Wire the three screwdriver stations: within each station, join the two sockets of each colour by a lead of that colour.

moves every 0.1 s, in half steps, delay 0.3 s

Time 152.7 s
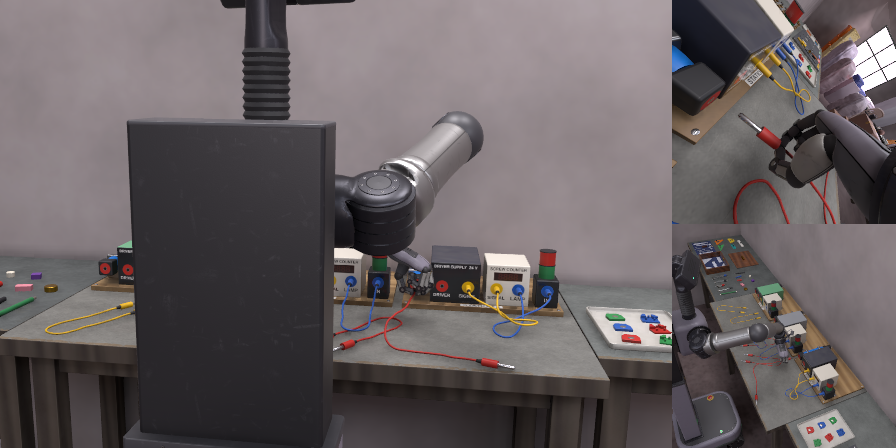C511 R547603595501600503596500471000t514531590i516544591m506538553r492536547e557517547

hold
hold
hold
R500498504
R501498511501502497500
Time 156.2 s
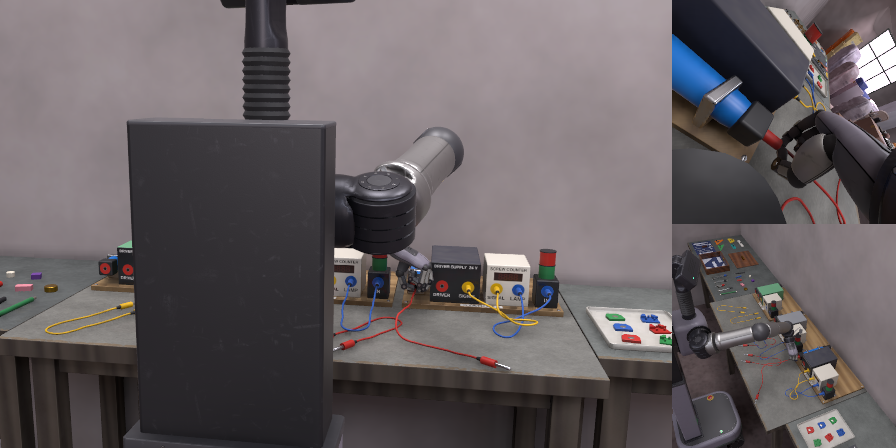C511 R549605609502600504596499472000t513533589i516544593m506538553r492536547e550524553

R499478489t502498500i500502497m500499503r500498505
R502462477501504502500t501491502i498511499m500499508r500499506
R506446448501516502500t500490501i498513499m500500506
R511440417502530504500t500492501m500500503r500499505
R518448387501548506500t500497500i499504500m500500503r500499503
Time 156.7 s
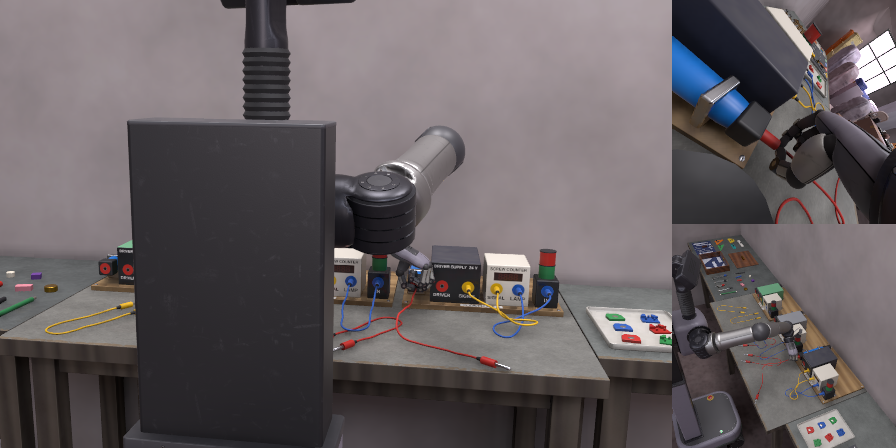C511 R549604608502600504596499472000t514530590i516545591m506537555r492535550e550523553

R524458366503562510500
R527470351503572512500
R527480346503580512500
R528490344505584511500
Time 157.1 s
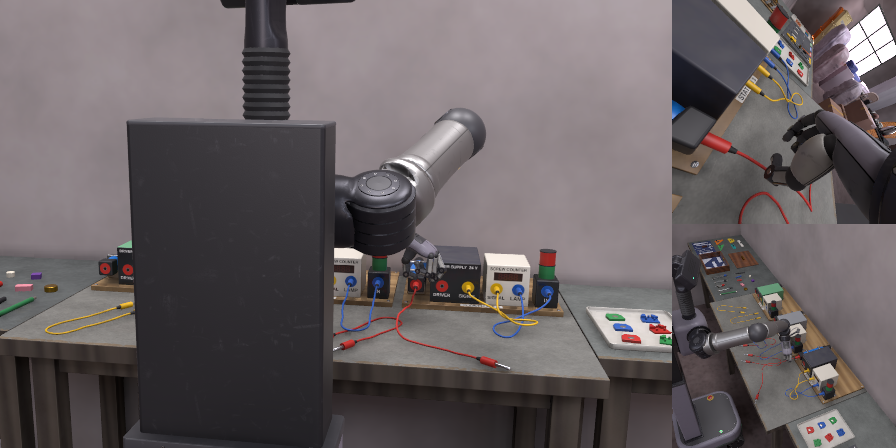C511 R551595595500600505589502455012t514522590i514557591m506537561r492534555e557515546

R527496346507588510500e596522373
R527502346507588510500
R527506349508586507500
R522512367507574505500
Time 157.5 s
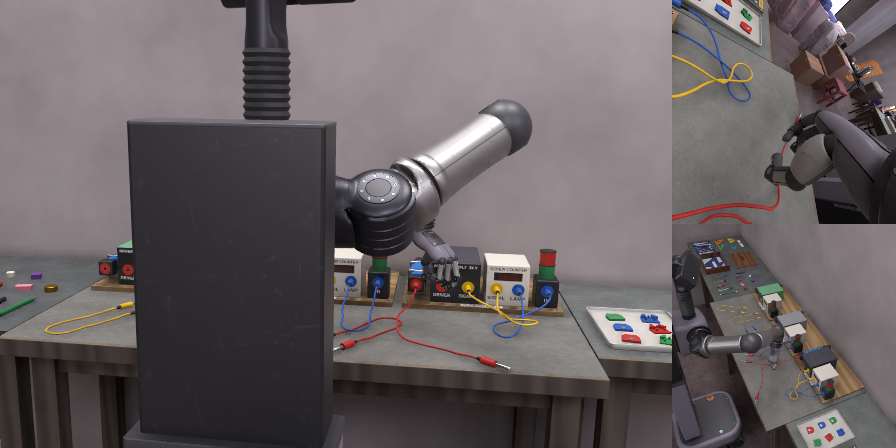C511 R556591570497599510561510421011t514523590i514557591m506537562r492534555e572512530

R514516388506560504500
R510520406504548505500
R507524419504540503500e510684379
R506530426504534503500e488660394
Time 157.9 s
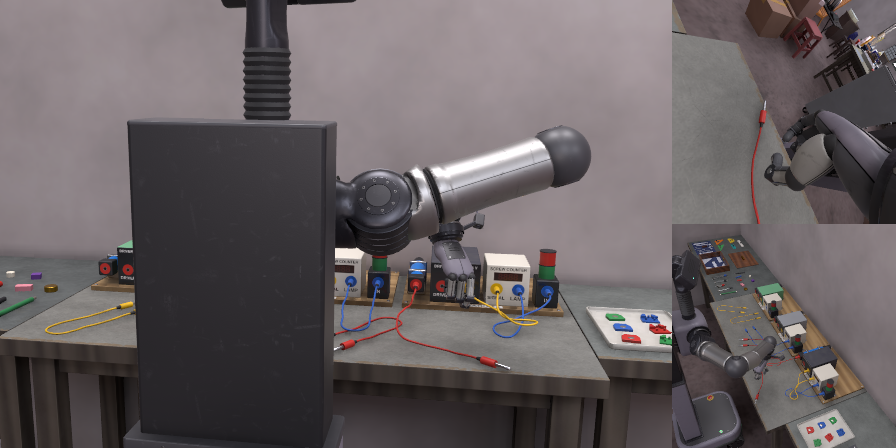C511 R561592547498599516519516403011t514523590i514557591m506537562r492534555e587521505

R511536430502532499500e478604404
R512538438502526499500e476556414
R510542453501520497500e481526434
R506538471502512499500e487508460
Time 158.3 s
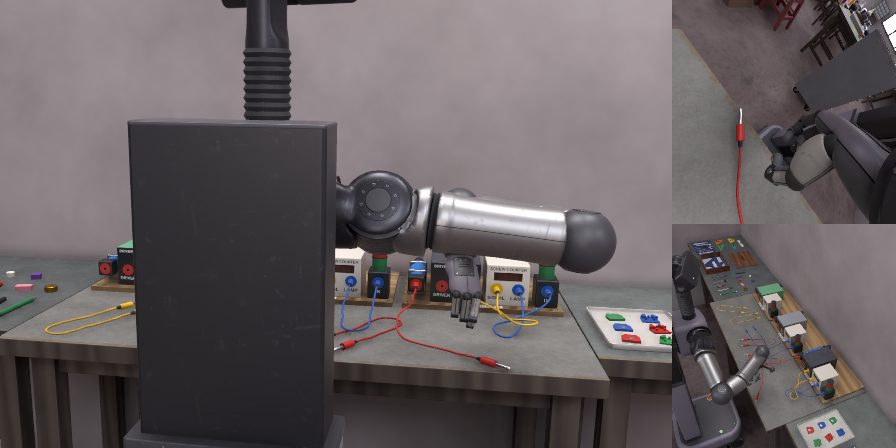C511 R563596534500598520496520402011t514523590i514557591m506537562r492534555e591548484

R502532486e495496480
R499520494500502500500e499490494
R499512498e502488499
Re503488501
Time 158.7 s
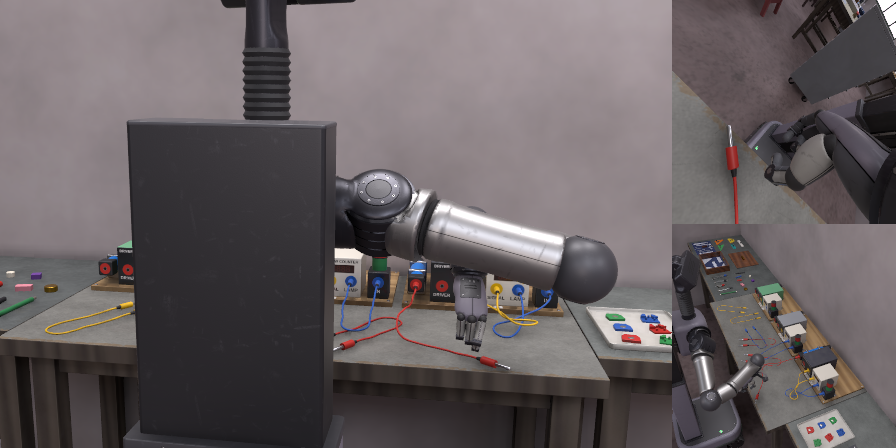C511 R565603526503598521486521403011t514523590i514557591m506537562r492534555e587555472

hold
hold
hold
hold
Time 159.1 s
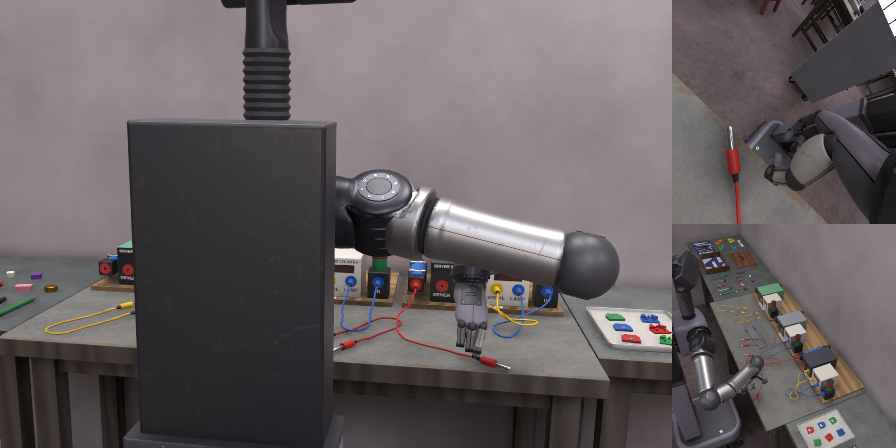C511 R565605525503598520485521403011t514523590i514557591m506537562r492534555e587553471

hold
hold
R496500502
hold
hold
R499498503
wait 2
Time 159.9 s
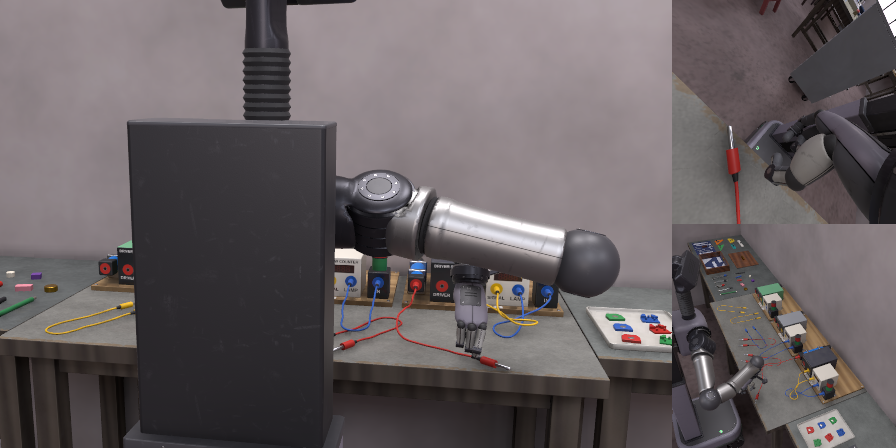C511 R565606526503598520485521403011t514523590i514557591m506537562r492534555e587553471

hold
R498498501
R498494501
R497482499
R497466499e501490497
R497442495e500484496
R497420490e500476496
R497408486e501462488
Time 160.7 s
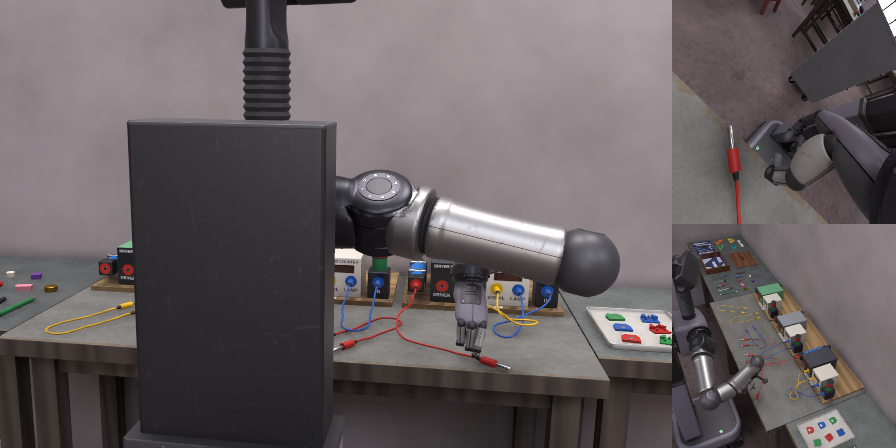C511 R565605526503598520485521403011t514523590i514557591m506537562r492534555e588552472

R495404480e501444484
R495404476
R492402470
R493404468e483412466
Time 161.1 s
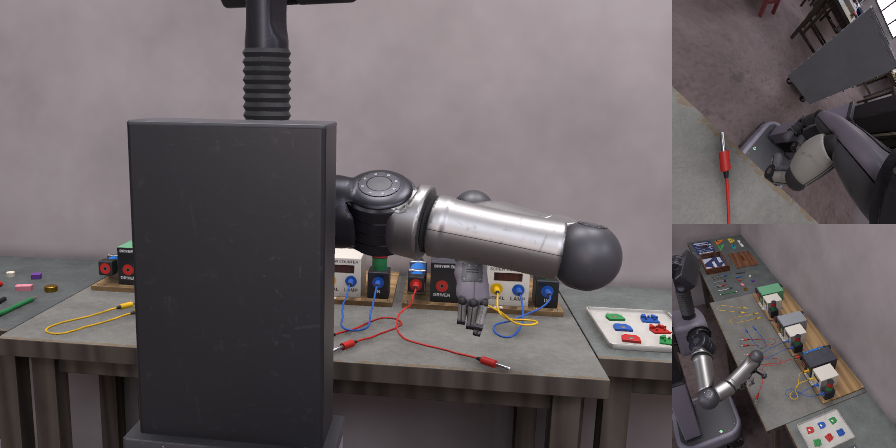C511 R565593525503598521485521403011t514523590i514557591m506537562r492534555e588549470

R494414470e479410461
R493428472e476424465
R494450483e481448476
hold
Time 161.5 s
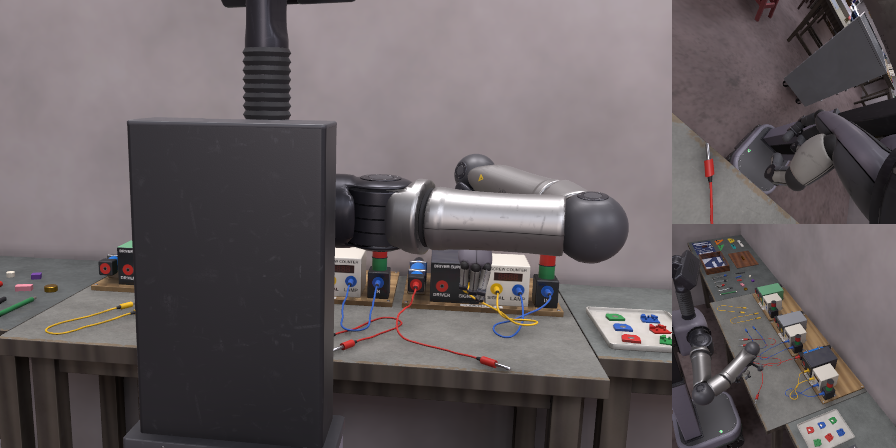C511 R564578520503598520485521403011t514523590i514557591m506537562r492534555e587538466

hold
hold
hold
hold
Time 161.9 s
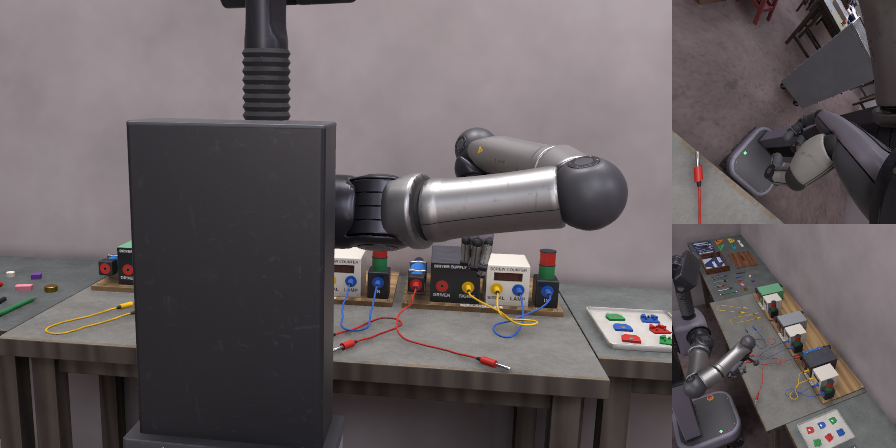C511 R563568516503598521485521403011t514523590i514557591m506537562r492534555e583527461

R497500504
R495502507500500504500
R490508512500498509500e508514512
R486512518501498515500e512526516
R482518527502496521500e516532523
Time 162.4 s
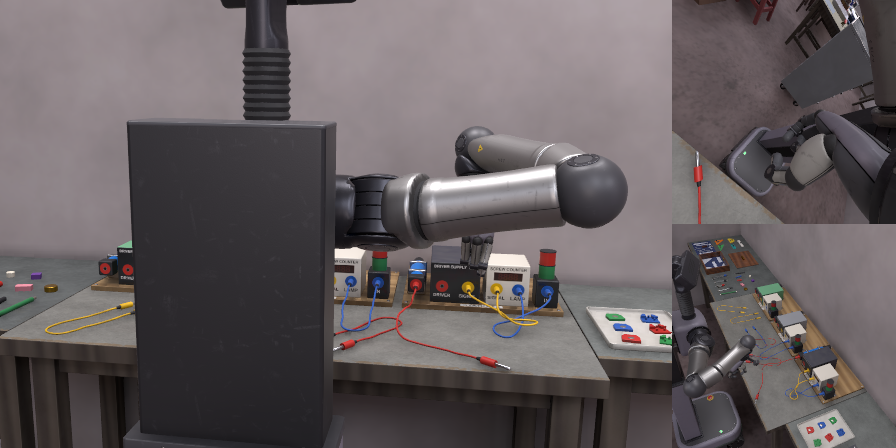C511 R563568516503598520485521403011t514523590i514557591m506537562r492534555e583527461

R475520535502494526500e519540535
R469522542501492530500e520542546
R462522550500488531500e524542557
R458520556498486532500e524536568
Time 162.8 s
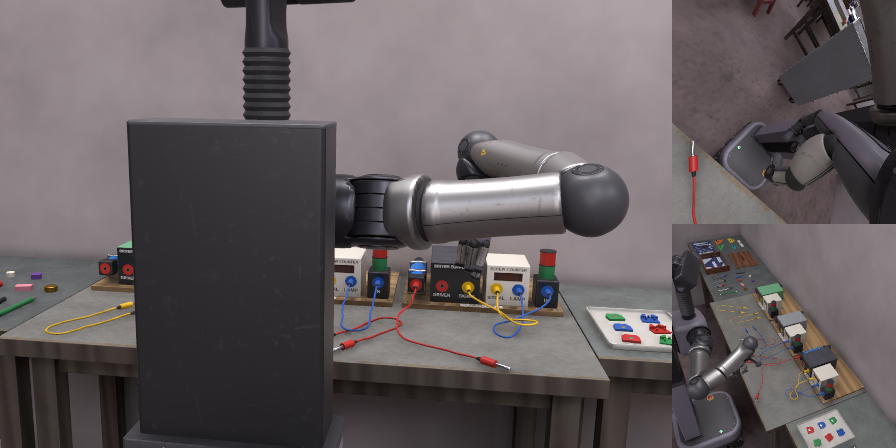C511 R561570519493598521485520403011t514523590i514557591m506537562r492534555e585530464

R454520560494484529500e523528580
R452516561491482527500e516518588
R452514561489482523500e513508594
R456510559488482517500e505500598
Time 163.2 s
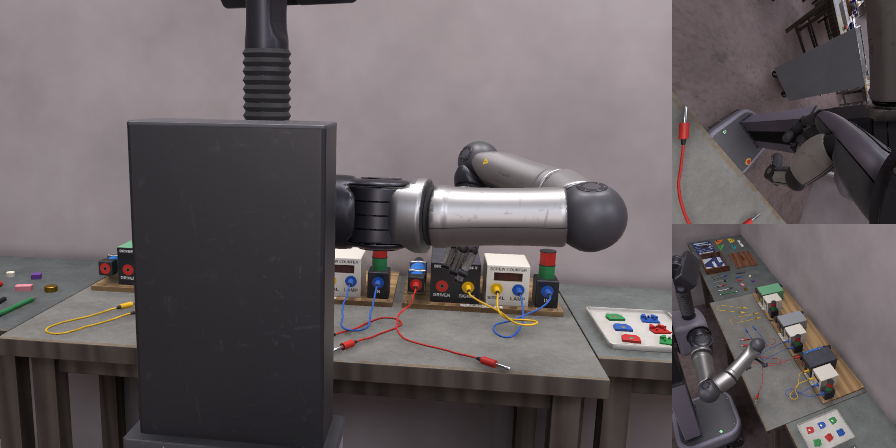C511 R554574527475595519488517402011t514523590i514557591m506537562r492534555e589537473

R461508557486484509500
R468504553487486500500
R478502551485490492500
R491498546486494485500
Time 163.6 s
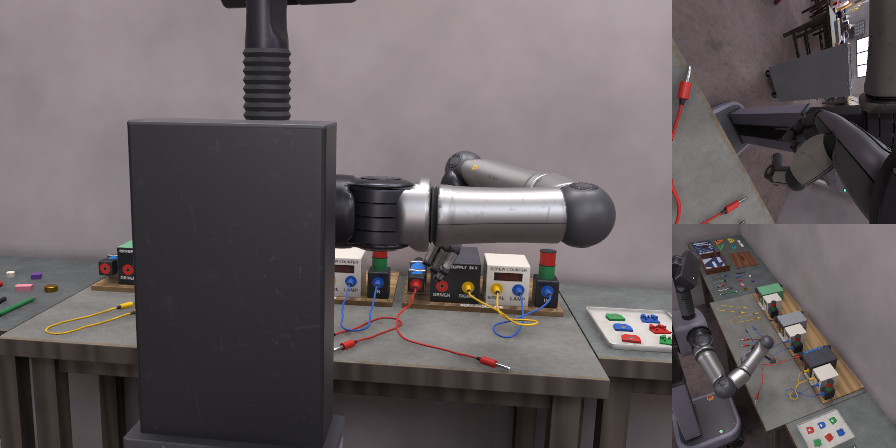C511 R547576537461592510496509400011t514523590i514557591m506537562r492534555e591539488

R506494544488500479500
R518488538490506474500
R532482533492510470500e468338529
R541476529496514469500e453302518
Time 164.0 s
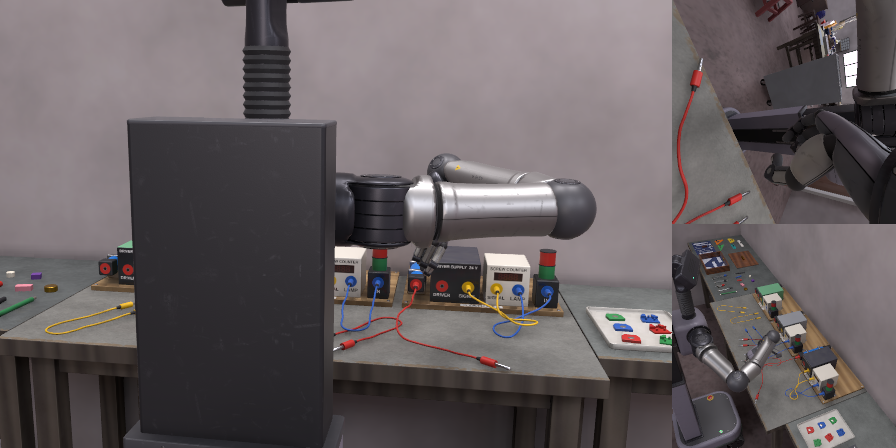C511 R544577545465594500502500400011t514523590i514557591m506537562r492534555e590540503

R554468525499520467500e446298504
R578458522501530462500e443310488
R592450515505536460500e447342474
R587452509506532466500e457388472
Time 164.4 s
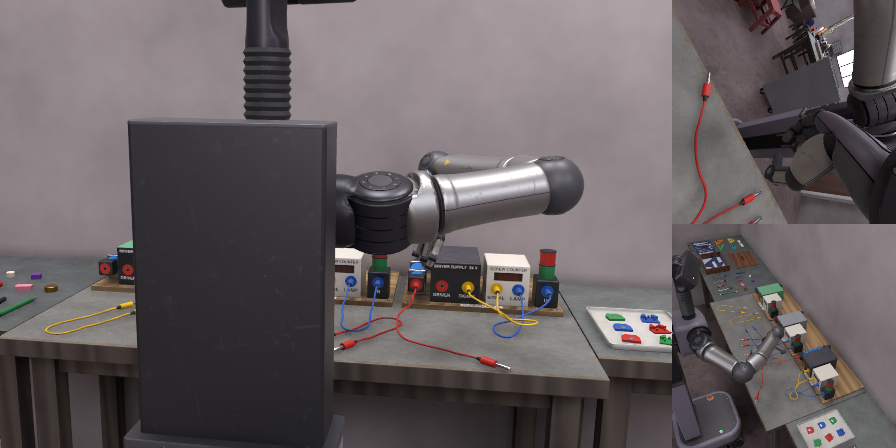C511 R545576550476597495502495400011t514523590i514557591m506537562r492534555e588532512

R557464503504522476500e472438480
R535476503503512483500e481464489
R519486502501508488500e488480495
Re494490496
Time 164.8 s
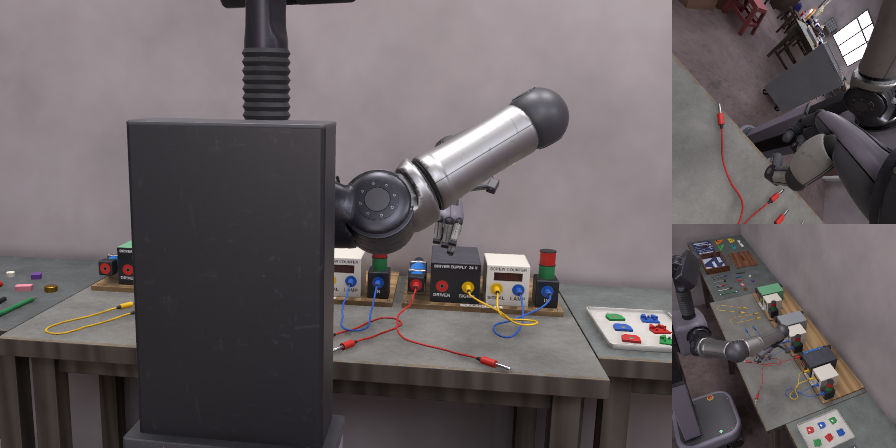C511 R558569553494600499485498401011t514523590i514557591m506537562r492534555e580507510

hold
R499498498500500500500
R497498499
hold
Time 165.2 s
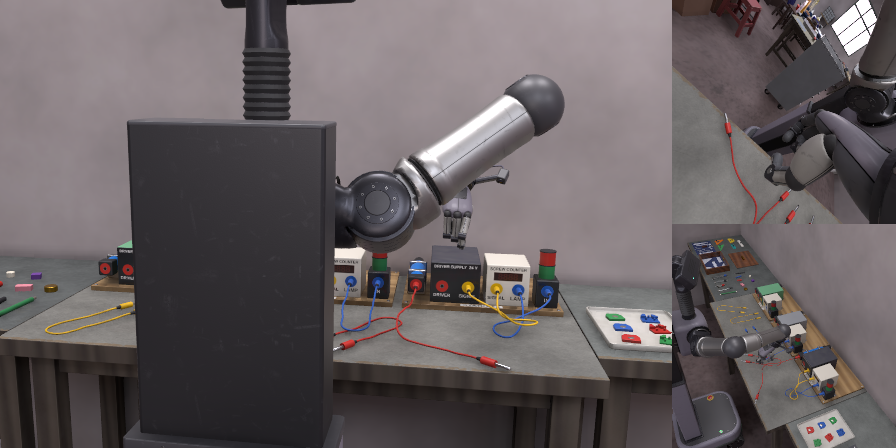C511 R562567553500600500481500402011t514523590i514557591m506537562r492534555e577502509

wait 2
R500518487
R502538472
R507570450502502499500
R509590436504506498500
R508590438505518497500
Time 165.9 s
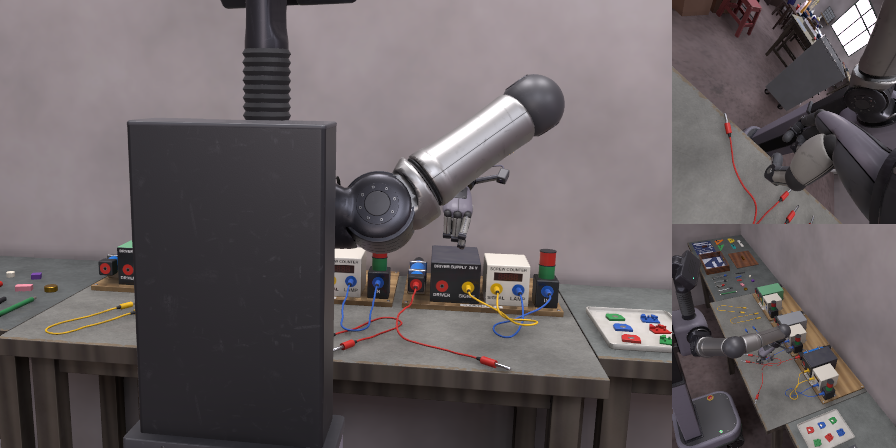C511 R562567553500600500481500402011t514523590i514557591m506537562r492534555e578502508

R503578452510530497500
R500566464513538496500
R497562470513540496500e507504463
R498566472514546493500e475446494
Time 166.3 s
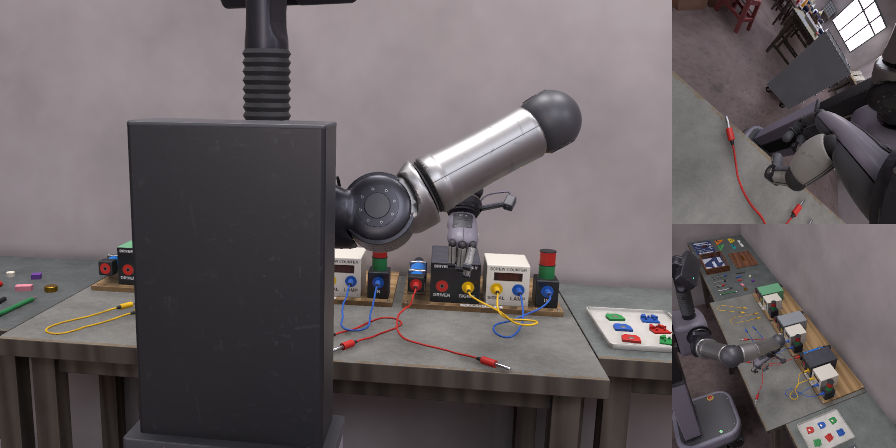C511 R564580544501600501477501403011t514523590i514557591m506537562r492534555e583509502

R498578474517554489500e458420518
R501582479516558488500e458432532
R502574486514548489500e473464531
R501558493510534493500e490490525
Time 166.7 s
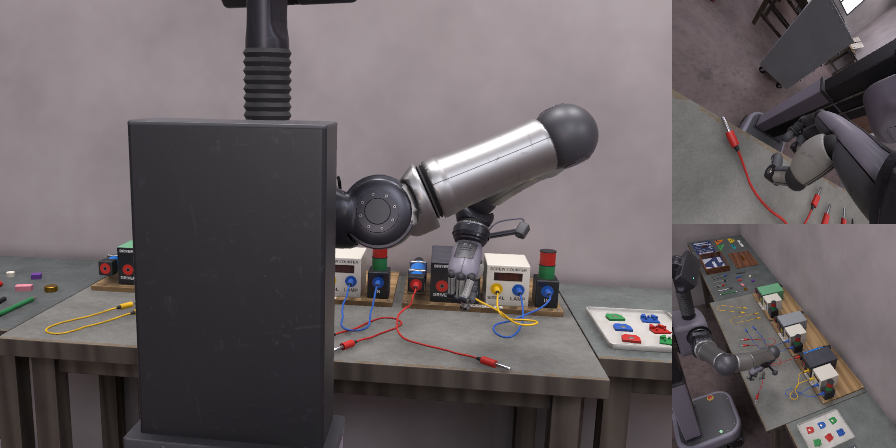C511 R564592539504600508456509411011t514523590i514557591m506537562r492534555e585511496

R501540497506518495500
R497524499
R497512499
hold
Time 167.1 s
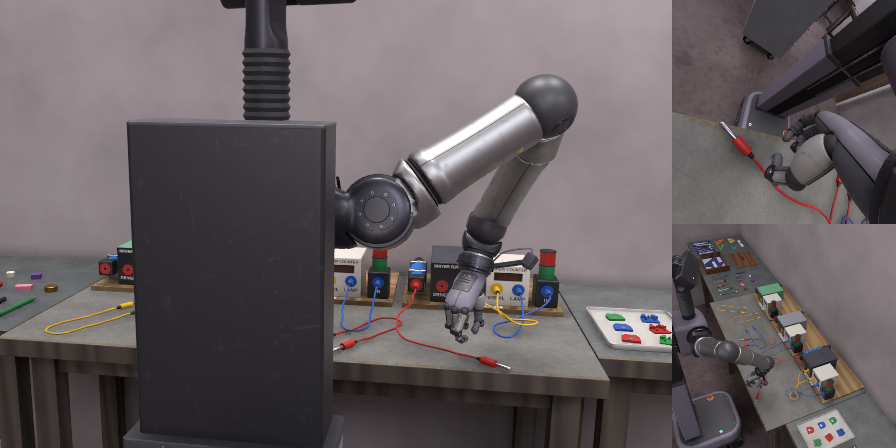C511 R565604536513598514434519427011t514523590i514557591m506537562r492534555e579502501

hold
R498500501
hold
hold
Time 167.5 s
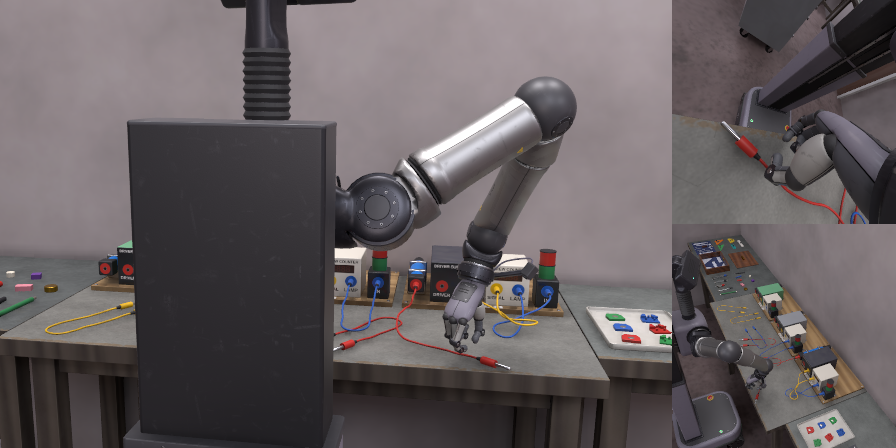C511 R565608536515598515432521430011t514523590i514557591m506537562r492534555e580503502

hold
R510510506489500510500
R521522512481500520500
R528534515477500525500
R526538512478502524500
R515532508485502514500
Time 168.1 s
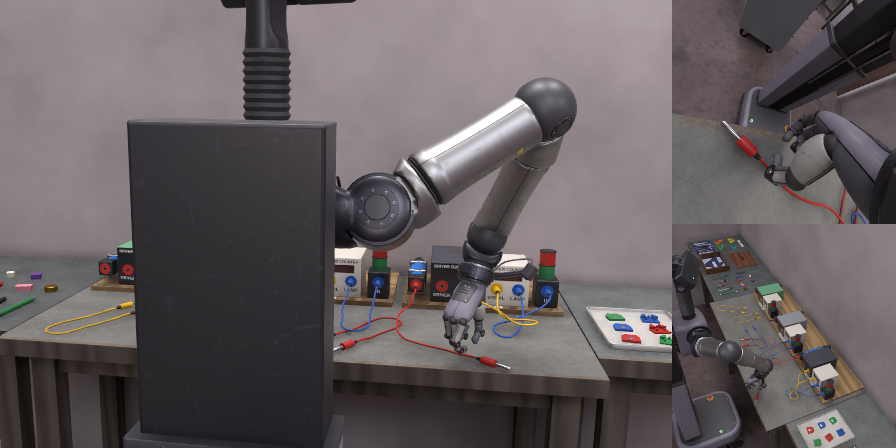C511 R565608536514598514432519430011t514523590i514557591m506537562r492534555e580504503

R506520504
hold
R498502501500500500500
hold
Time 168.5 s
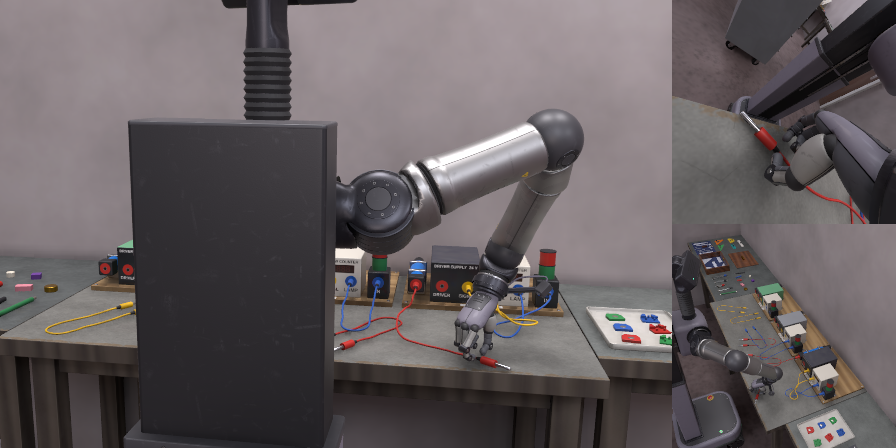C511 R569614538501600501430501429011t514523590i514557591m506537562r492534555e585515507

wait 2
Rt501505500i501495500
R499500498
hold
Rt500502500i500495500
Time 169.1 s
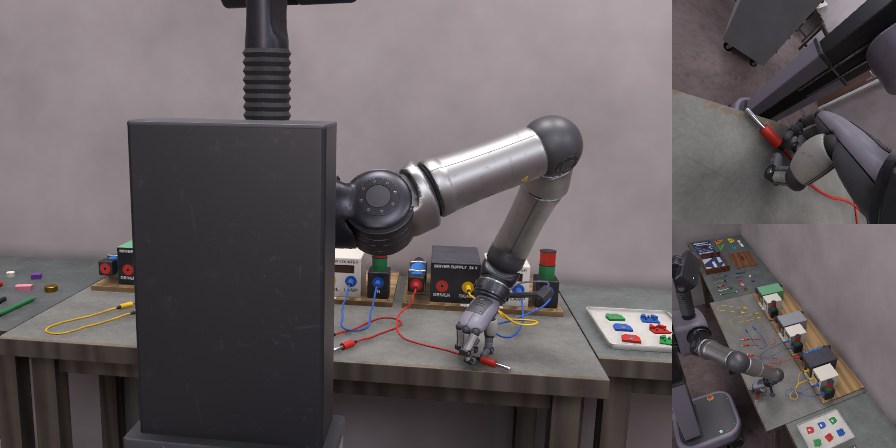C511 R569615538500600500430500429011t514523590i514557591m506537562r492534555e585517508

hold
Ri500496500
Rt500502500i501495500
Rt500503500
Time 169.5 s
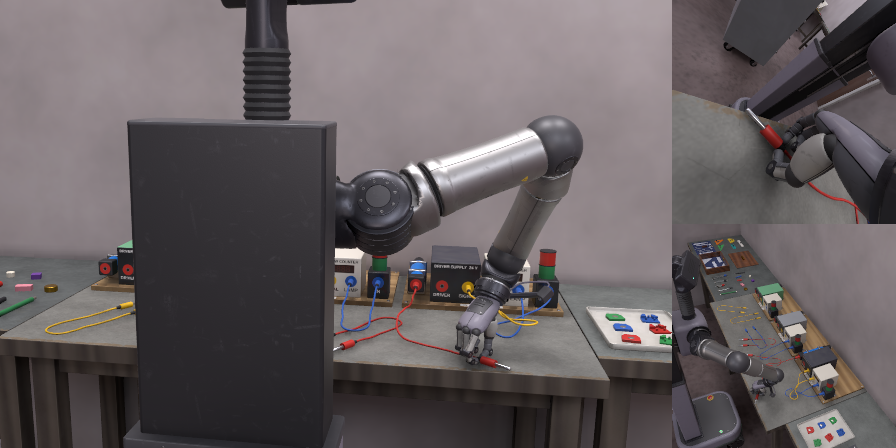C511 R569615538500600500430500429004t515527590i515551591m506537562r492534555e585517508

Rt500504500i501495500
Rt500501499i500499499
Rt501504497i501495497m500500499r500500499
Rt501508495i501492494m500500497r500500497
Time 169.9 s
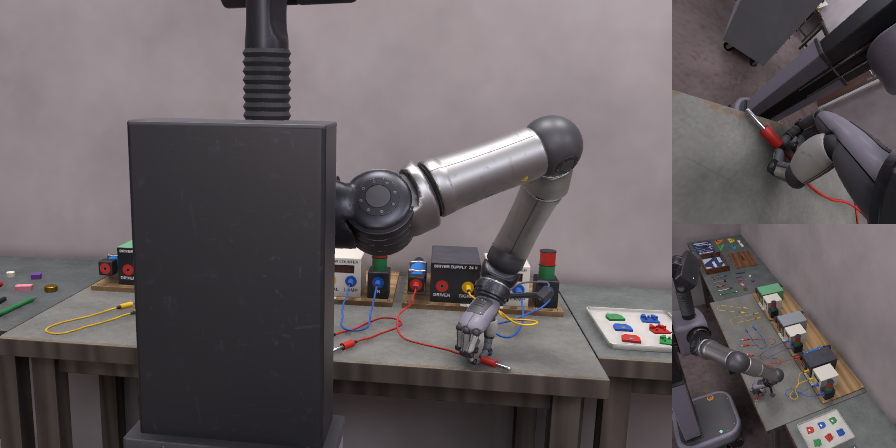C511 R569615538500600500430500429000t515529591i516546592m506537562r492534555e585517508

Rt501509495i502491494
Rt500506498i501494497m500500497
Rt500504499i501496498m500500497r500500498
Rr500500498
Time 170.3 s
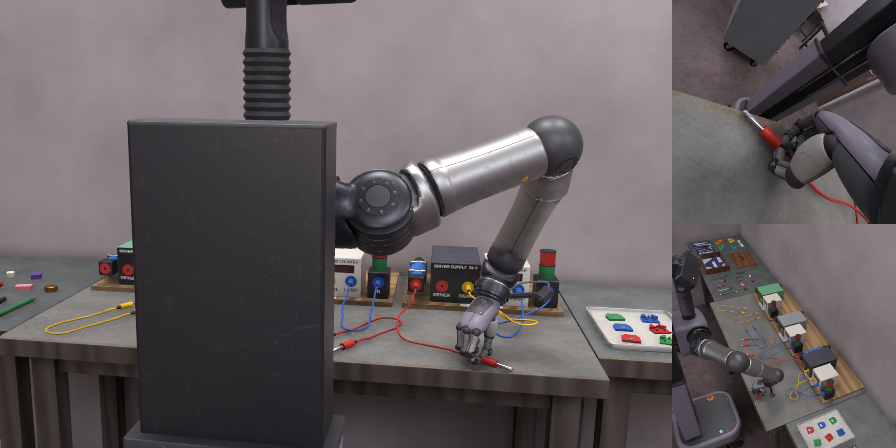C511 R569615538500600500430500429000t515530589i516545591m506537561r492534554e585517508

Rt501505498m500500497r500500498
Ri501495497r500500498
hold
Rm500500498r500501498
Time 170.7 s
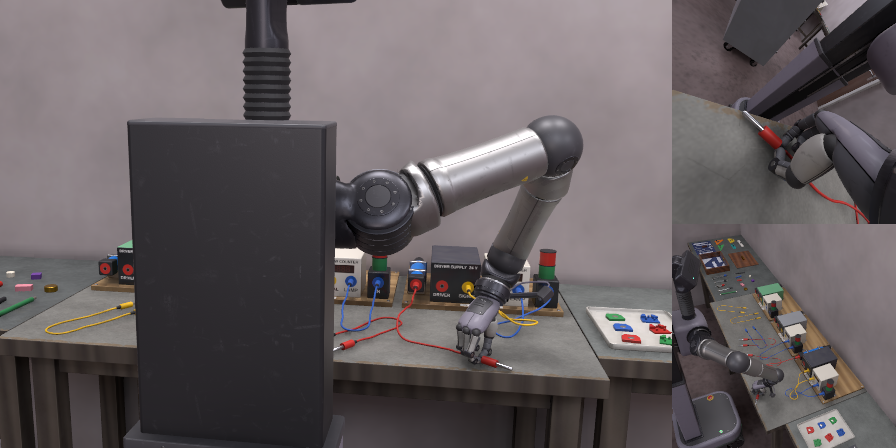C511 R569615538500600500430500429000t515530590i516545591m506537557r492534551e585517508

hold
hold
Rm500501499r500501499
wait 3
R498484501500498500500
R497464504500492500500
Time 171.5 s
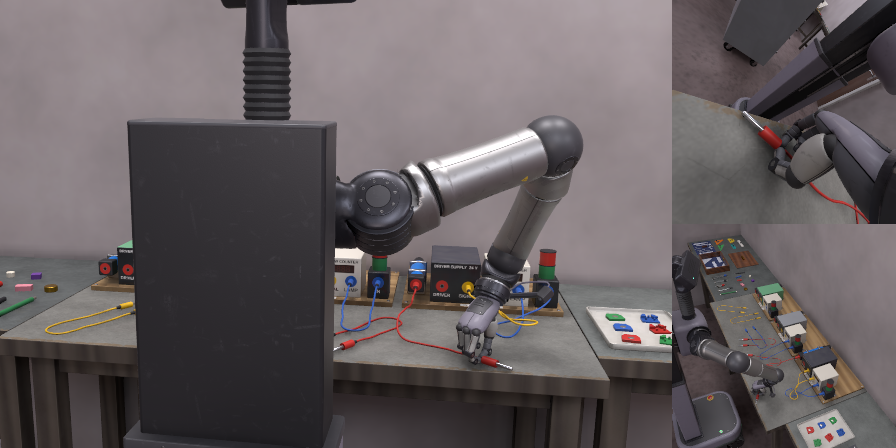C511 R569615538500600500430500429000t515530590i516545591m506538553r492535548e585517508

R495434509500474500500
R494410519500450500500
R489398541499422498500
R485402565499402498500
R479424588499388498500i501494497r500501499
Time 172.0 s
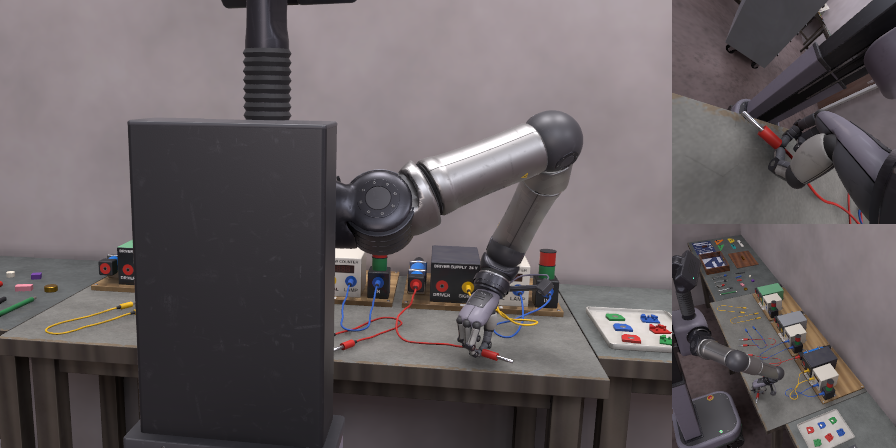C511 R569611538500600500433500426000t515530590i516545591m506538553r492535548e584514507

R475450604499380498500t501507497i501493496
R474476611499378498500t501508497i501492496
R473494613499376498500t501509496i501491495
R476508614501376497500t501510495i502490494
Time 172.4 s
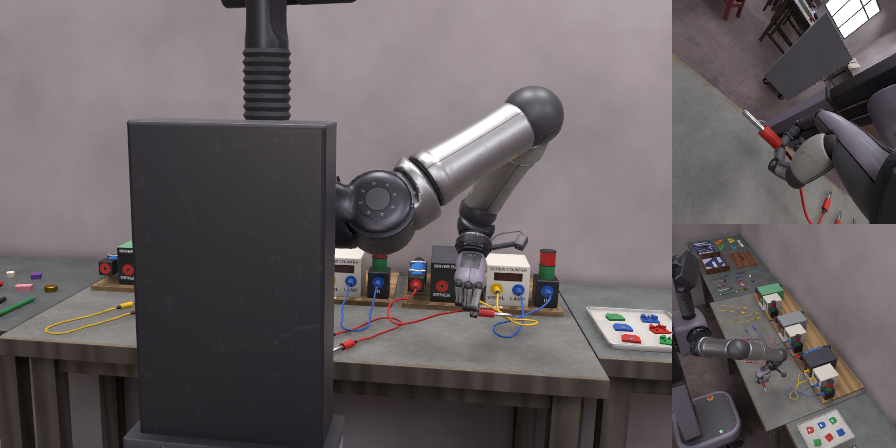C511 R567595547501600500477500403000t515530590i516545591m506538553r492536547e577505514

R477518616502376499500t501512494i502489493
R482528618502380499500
R485538621502386499500i502489493m500500499e452520557
R494544610502404499500
